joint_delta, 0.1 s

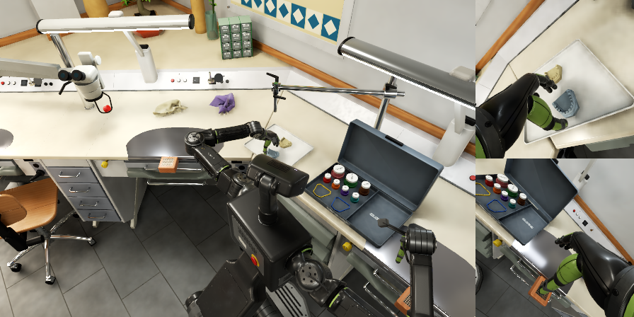R joints 122 82 -78 122 -77 90 -155, 353 -310 247, 0 0 -100, 95 33 0, 96, tips 15 -12 123, 21 106 124, 4 106 125, -13 107 122, -28 104 102. L joints 63 102 -66 117 72 -55 38, 390 486 53, 0 0 -100, -97 -25 0, 72, tips 15 -3 124, 24 -91 125, 6 -90 126, -10 -40 66, -21 -39 59. Torso joints 357. Base. Camera -346 -494 1235, 33 62 -71, 85 -53 -6

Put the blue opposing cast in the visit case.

L498499498501496502503501t500499500i500501500m500500500r500500500l500500500 B500500500
